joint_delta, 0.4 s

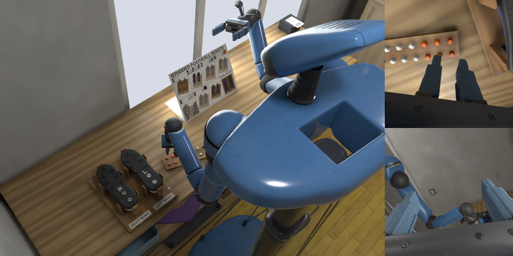R joints 17 47 80 117 -110 148, 564 -167 1445, -26 96 13, 93 29 -24, 94. L joints -7 2 109 0 -105 -24, 462 171 969, 11 -1 -99, 51 86 4, 25. Torso joints 809. Base. Camera -356 683 2388, 49 -38 -79, -57 -82 4

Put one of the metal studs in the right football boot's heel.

R500500501500500500500 L404509472501505429500 B500500500
